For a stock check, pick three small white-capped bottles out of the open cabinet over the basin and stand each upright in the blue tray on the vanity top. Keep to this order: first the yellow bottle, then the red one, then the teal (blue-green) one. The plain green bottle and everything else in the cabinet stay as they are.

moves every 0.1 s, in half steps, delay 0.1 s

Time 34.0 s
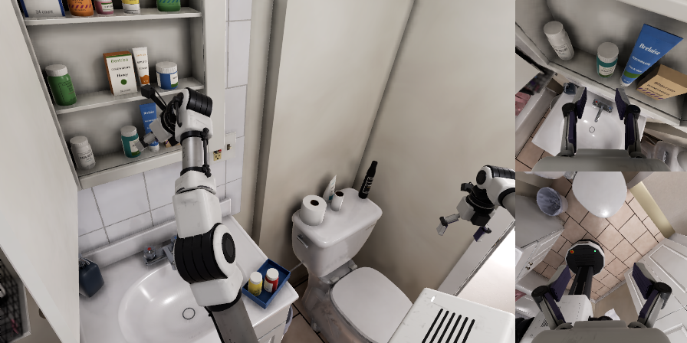C537 R663670408500600500598500482096e649617330 L434614427437567540554500584048e484619340

L494498498
hold
hold
hold
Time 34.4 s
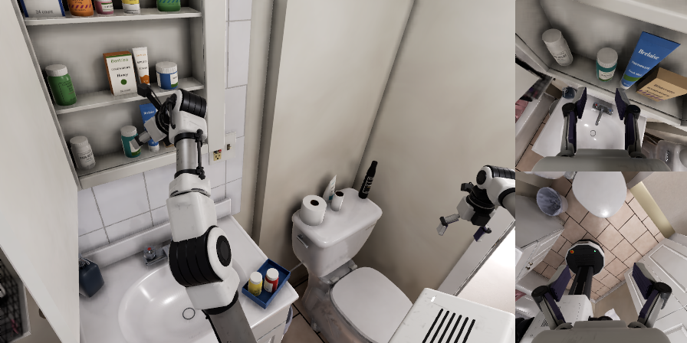C537 R663671408500600500598500482096e649617331 L432614427438566543557500582048e482619339

hold
hold
L502500496
hold
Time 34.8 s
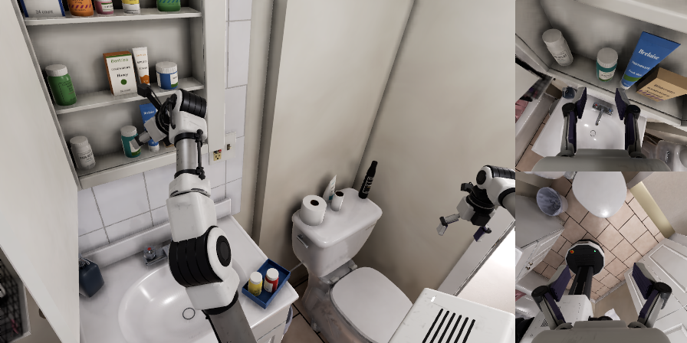C537 R663671408500600500598500482096e649617331 L432614427438566543557500582048e482619339

L502500496
hold
hold
L492502504500506502497
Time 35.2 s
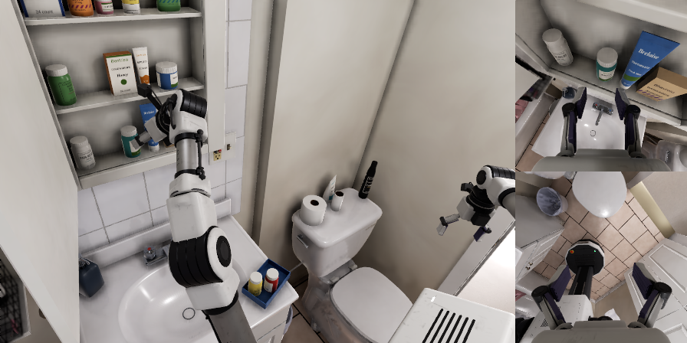C537 R663671408500600500598500482096e649617331 L433614427438566543557500582048e482619339

L479502513502512504500
L465504522506518506500
L457506526508522508500
L459506526510522508500
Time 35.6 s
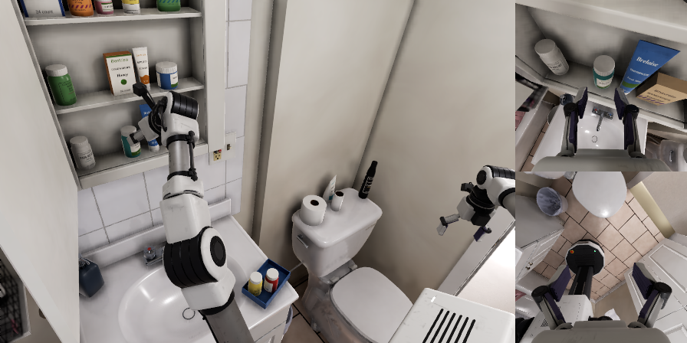C537 R663671408500600500598500482096e649617331 L427614431440563550564500577045e479621339

L465502526510520508500
L473500525508518508500
L477500525506516506500
L481500521506512504500
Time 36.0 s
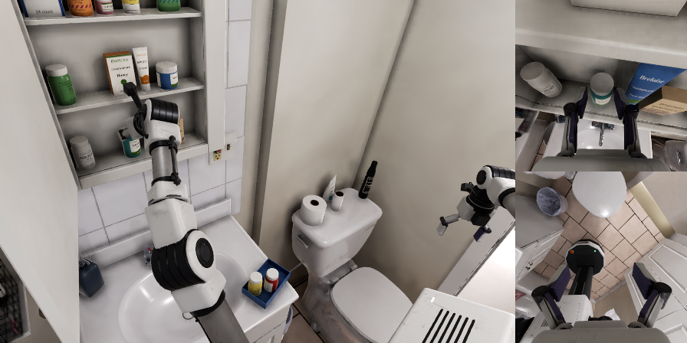C537 R663671408500600500598500482096e649617331 L420615437445557561574501567045e473624340

L483500517506508502500
L492500510504504502500
hold
hold
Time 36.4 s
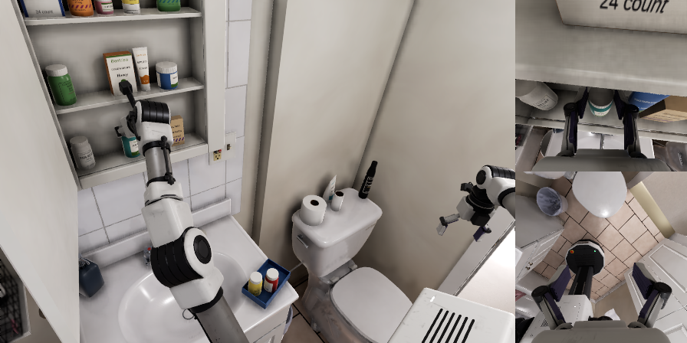C537 R663671408500600500598500482096e649617331 L417615440447555565577500563045e472626343

L502498496500500500460
L500500496500500500460
L502500496500500500460
L502502496500500500490
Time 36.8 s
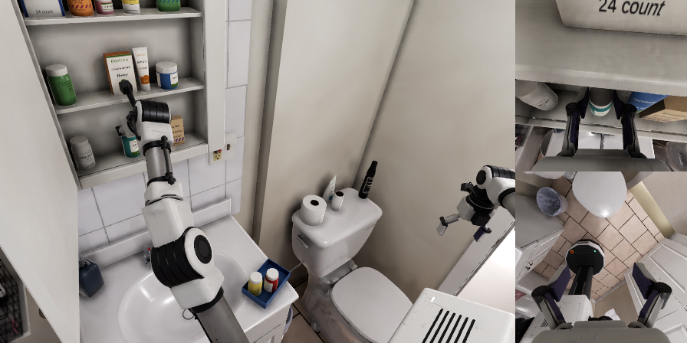C537 R663671408500600500598500482096e649617331 L417615440447555565577500563040e472626343

L502500498500500500490
L500494498500500500490
L504486496
L517484485498494500500
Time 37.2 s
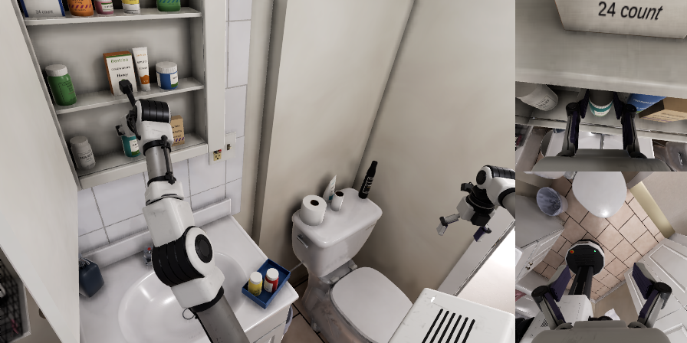C537 R663671408500600500598500482096e649617331 L417614440447555565578500563040e472626344

L531484472496488496500
L542488460492480494500
L548492458490476492500
R502502498 L548494460491472490500
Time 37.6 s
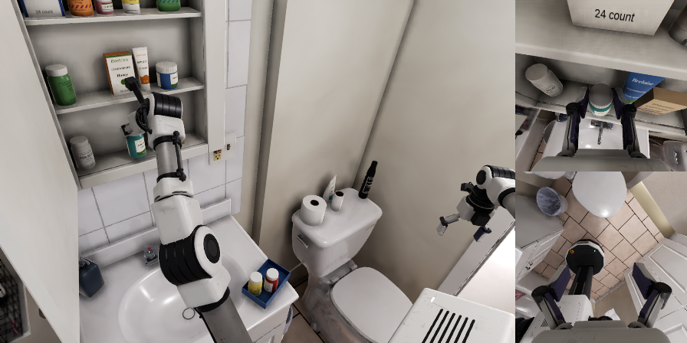C537 R663670408500600500598500482096e649617331 L424611435443558557571500571040e476624342

L544496462491474490500
L534498470492480492500
L521498479496486494500
L511500489
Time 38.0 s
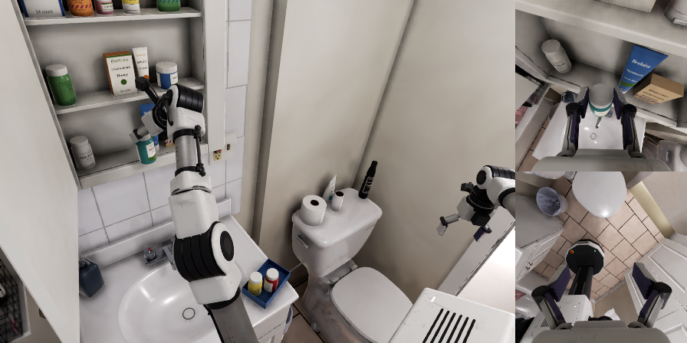C537 R663671408500600500598500482096e649617331 L431610429438565545559500581040e482620342

hold
L502500496498500500500
hold
L502500498
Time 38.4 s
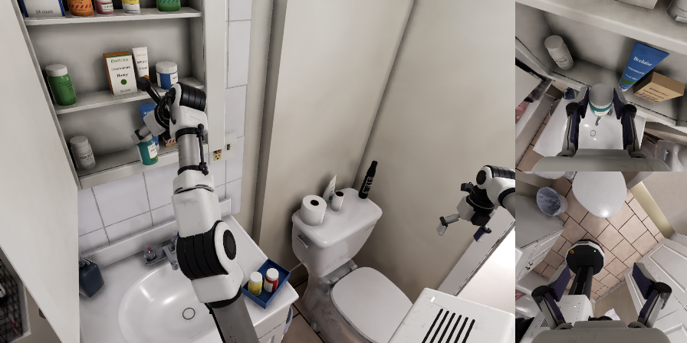C537 R663671408500600500598500482096e649617331 L432610428438566543557500582040e484620343

hold
hold
L500500496
L510504491500494500500
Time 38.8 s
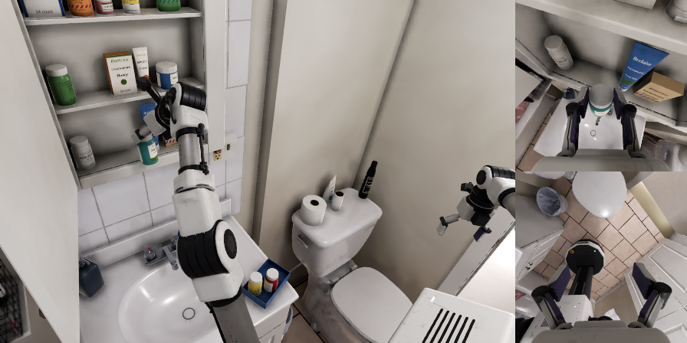C537 R663671408500600500598500482096e649617331 L432610428438566543557500582040e484620343

L531512484498486498500
L555524481496476496500
L575536482494468494500
L583552486496466496500
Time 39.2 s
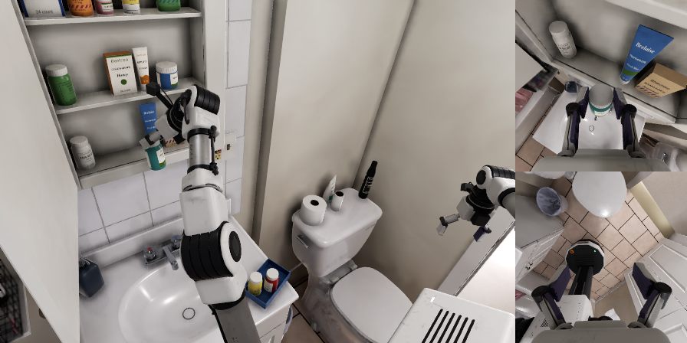C537 R663670408500600500598500482096e649617331 L440614426434567534547501589040e486618341

L584560494498466500500
L582566496500468502500
L582572498502470504500
L582574498504472504500
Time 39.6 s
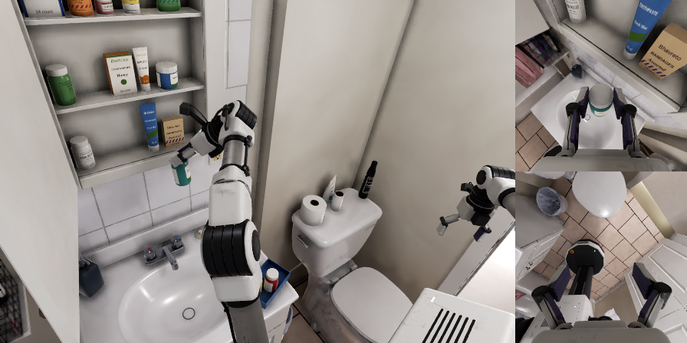C537 R663671408500600500598500482096e649617331 L457626425427567517524502597040e495615341

L582576496502474504500
L582576496502476502500
L582576494500476502500
L584578494500476502500
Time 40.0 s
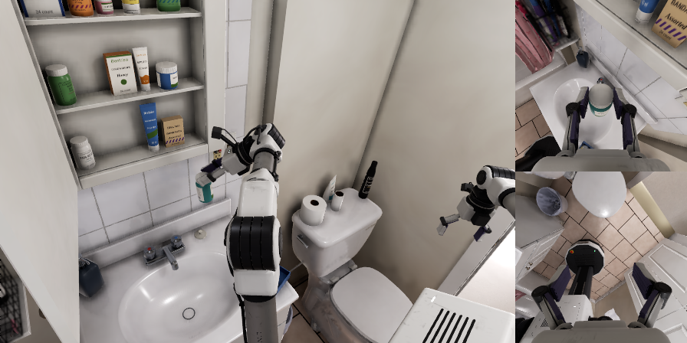C537 R663671408500600500598500482096e649617331 L473641425423563505507500600040e506614343

L584578494500474502500
L582578494500474502500
L582578494500472502500
L582578494498472502500
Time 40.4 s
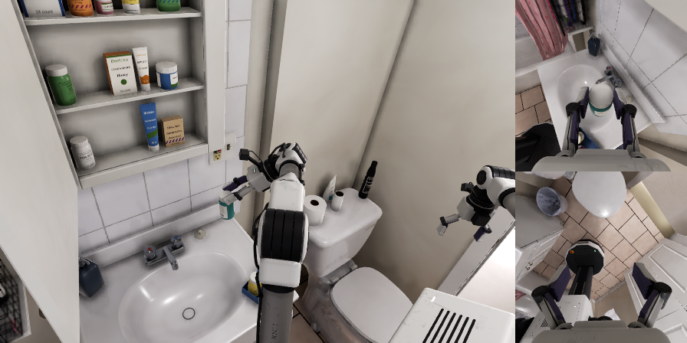C537 R663671408500600500598500482096e649617330 L490657424421561491488500599040e519616350

L584578496498472500500
L582576496500472500500
L582576496500470502500
L582578496498470502500
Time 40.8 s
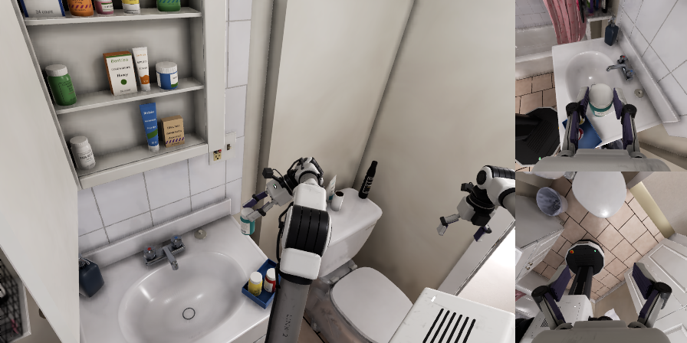C537 R663671408500600500598500482096e649617330 L507673423423559475469500595040e533622360

L580580498498472500500
L576584498498472500500
L568588497500474502500
L554594499498478502500
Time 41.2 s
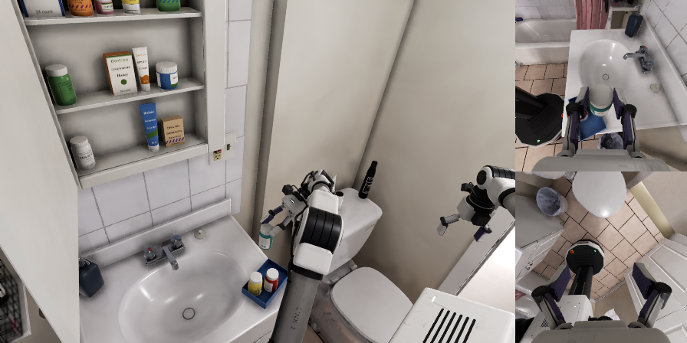C537 R663671408500600500598500482096e649617330 L524689423428557459451500587040e544633371

L534598500498484502500
L516600501498490500500
L504600500
L500590498500500500500
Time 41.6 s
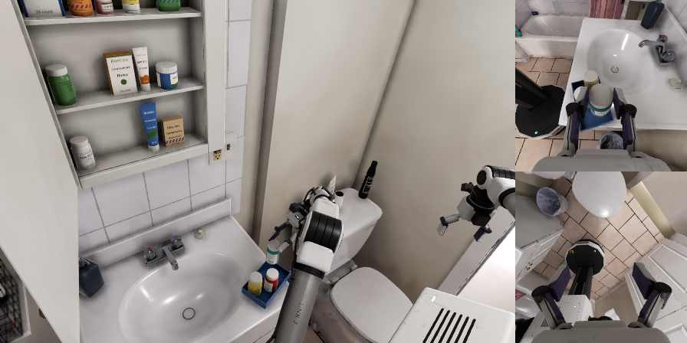C537 R663671408500600500598500482096e649617330 L530709423432554451442500582040e549645380

L500576498
L500558498
L500544498
L500530496500500498510
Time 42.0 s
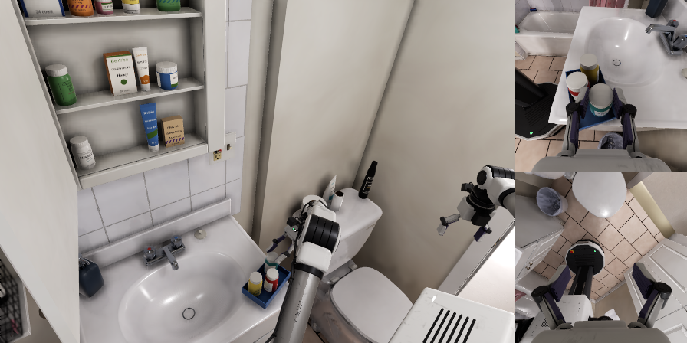C537 R663671408500600500598500482096e649617330 L530723423431554451442500582040e550653384

hold
hold
hold
hold
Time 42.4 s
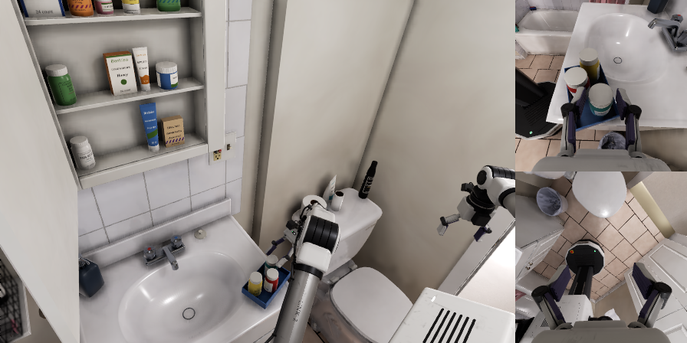C537 R663671408500600500598500482096e649617330 L530726423432554451442501582050e550655385

hold
hold
hold
L498502500
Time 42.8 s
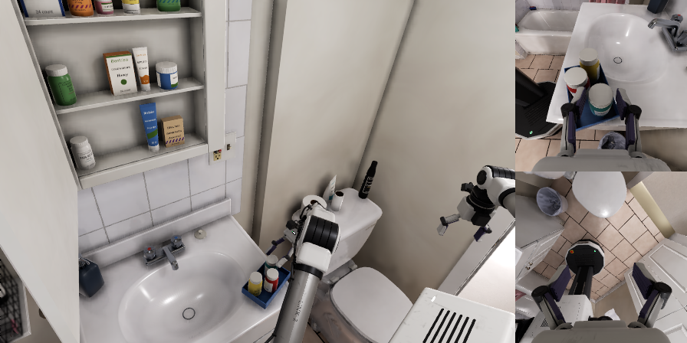C537 R663671408500600500598500482096e649617330 L530726423432554451442501582050e550655385

hold
hold
L498500498
hold
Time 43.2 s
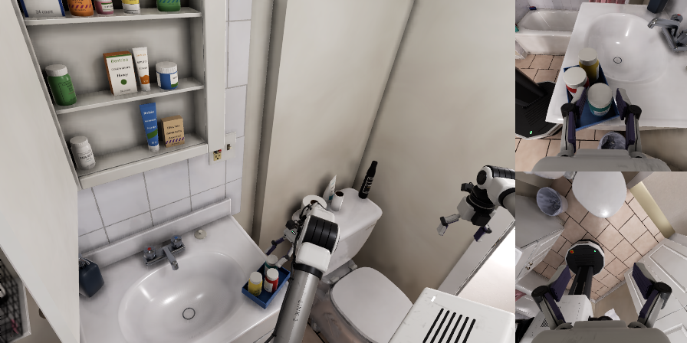C537 R663671408500600500598500482096e649617330 L530726423432554451442501582050e550655385

hold
L504482502
L508460504500500500503
L512438507502502500500
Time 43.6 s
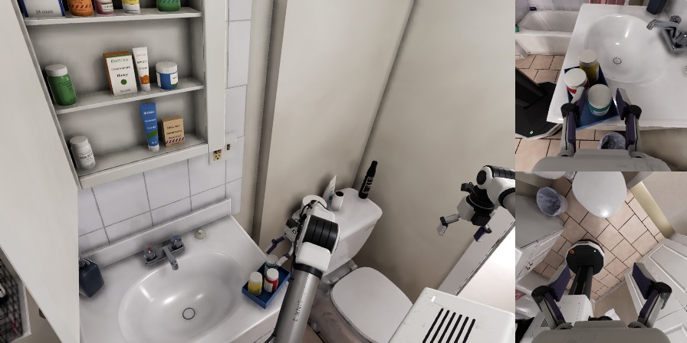C537 R663671408500600500598500482096e649617330 L530723424432554451442501582050e550654385

L510424505502506498512
L508412504504514494500
L502410502504520492509
L500418500504522492500
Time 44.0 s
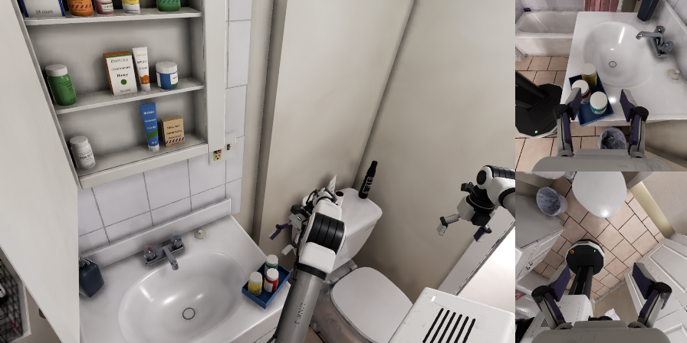C537 R663671408500600500598500482096e649617330 L532707425430558457448500586067e550647380

L498430500504520492504
L498450500504514494500
L498468498502510496500
L500484498
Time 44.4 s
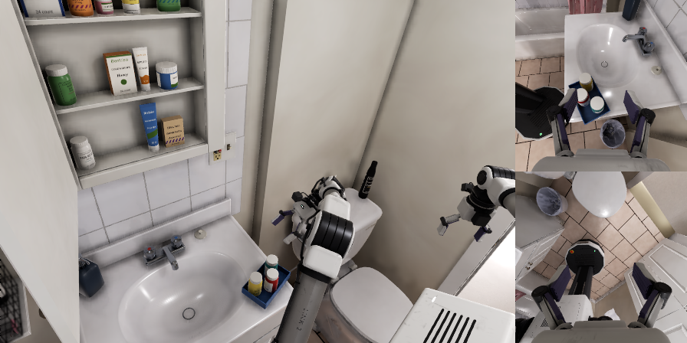C537 R663671408500600500598500482096e649617330 L532694426429562468459500591075e551637371

L500494498
hold
hold
hold
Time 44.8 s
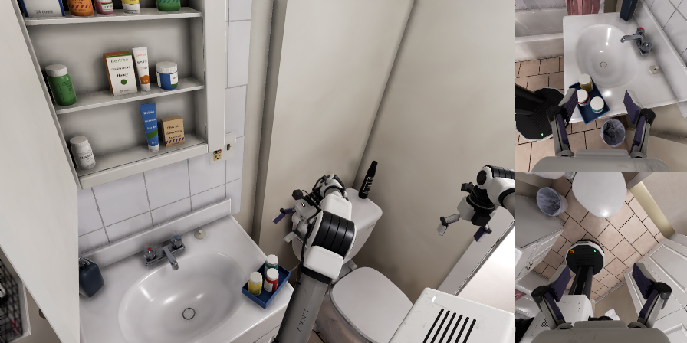C537 R663671408500600500598500482096e649617330 L532692426428563469461500592075e551636370

hold
hold
hold
hold
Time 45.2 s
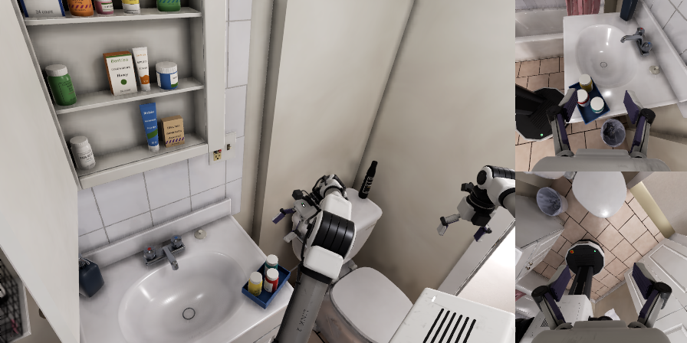C537 R663671408500600500598500482096e649617330 L532692426428563469461500592075e551636370

hold
hold
hold
hold
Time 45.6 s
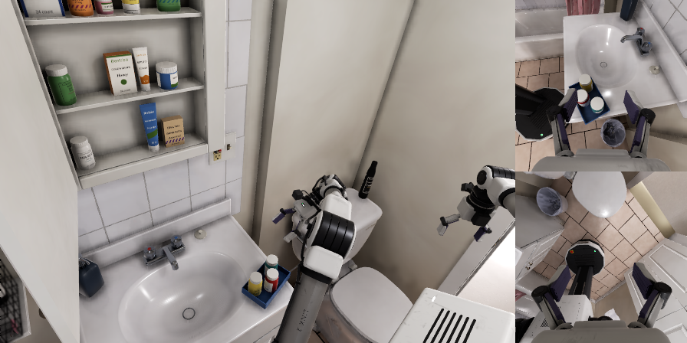C537 R663671408500600500598500482096e649617330 L532692426428563469461500592075e551636370

hold
hold
hold
hold
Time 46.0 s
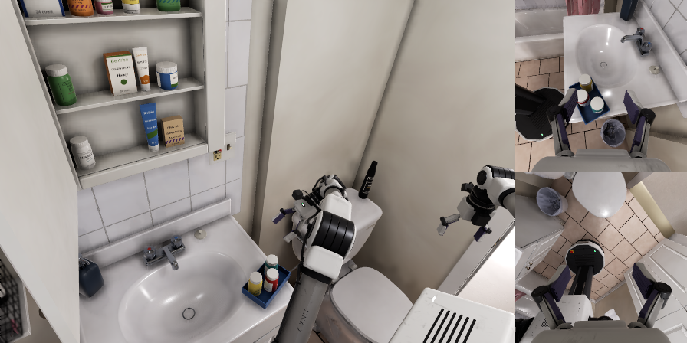C537 R663671408500600500598500482096e649617330 L532692426428563469461500592075e551636370

done
